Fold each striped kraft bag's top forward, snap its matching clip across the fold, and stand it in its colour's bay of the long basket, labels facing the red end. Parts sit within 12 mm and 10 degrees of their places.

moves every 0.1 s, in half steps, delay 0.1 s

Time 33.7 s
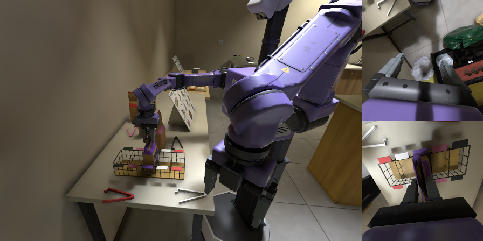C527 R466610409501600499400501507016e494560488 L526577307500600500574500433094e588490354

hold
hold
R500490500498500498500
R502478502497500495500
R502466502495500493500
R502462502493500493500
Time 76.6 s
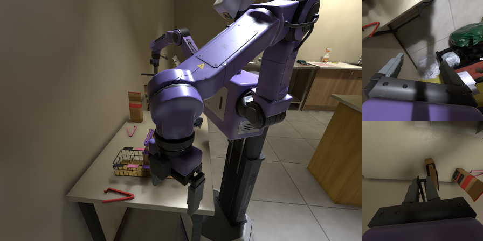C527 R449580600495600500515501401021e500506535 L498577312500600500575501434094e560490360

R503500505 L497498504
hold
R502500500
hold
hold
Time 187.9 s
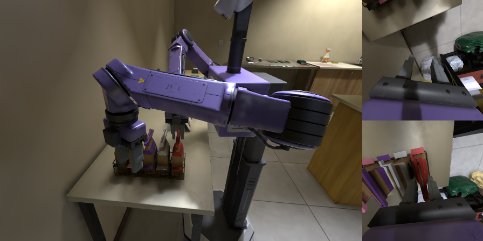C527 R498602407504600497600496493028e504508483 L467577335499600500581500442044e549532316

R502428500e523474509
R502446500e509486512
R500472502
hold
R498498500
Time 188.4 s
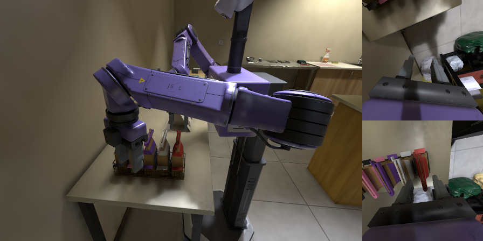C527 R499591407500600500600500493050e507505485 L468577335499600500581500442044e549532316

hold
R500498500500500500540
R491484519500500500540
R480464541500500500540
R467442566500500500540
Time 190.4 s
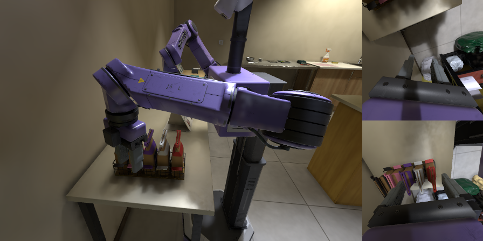C527 R490576423500600500600500493094e509500503 L468577335499600500581500442044e549532316

hold
hold
hold
hold
hold
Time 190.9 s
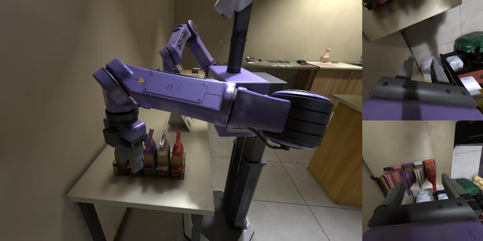C527 R490576423500600500600500493094e509500503 L468577335499600500581500442044e549532316

done
